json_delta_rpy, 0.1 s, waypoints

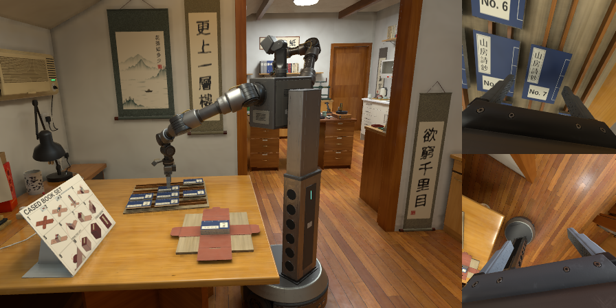R 417 -452 578, 0 0 -100, 0 -100 0, 110. L 518 489 70, 2 2 -100, 81 -58 0, 97. Base. Camera -1046 1444 706, 70 -67 -25, -69 -72 -2

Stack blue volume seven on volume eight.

{"right": {"position": {"x": -0.2, "y": -0.1, "z": -0.5}}, "left": {"position": {"x": 12.2, "y": -1.9, "z": -10.5}, "rotation": {"roll": 0.2, "pitch": 0.1, "yaw": 0.1}}, "base": {"forward": 0.6, "left": 0.0, "turn_left": 0.0}}
